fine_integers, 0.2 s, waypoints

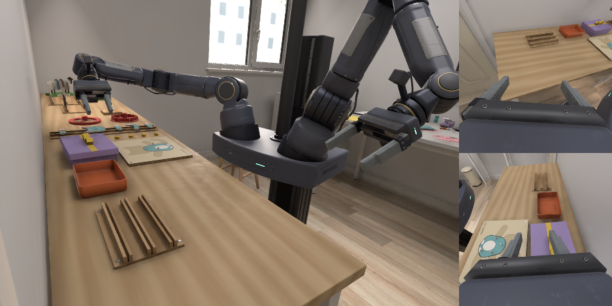R 517 -371 934, 12 80 -58, 99 -15 0, 57. L 320 374 955, 67 -47 -57, -57 -82 0, 110. Base. Camera 869 554 1115, -70 -64 -32, -69 72 7
51737,-37064,93398,-17961,-15329,-9196,5666,31974,37382,95522,24489,-7612,12750,11000,0,0,0

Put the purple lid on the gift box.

47818,-37092,95011,-17896,-15288,-9262,5989,32001,37399,95510,24489,-7604,12748,11000,-1,0,2
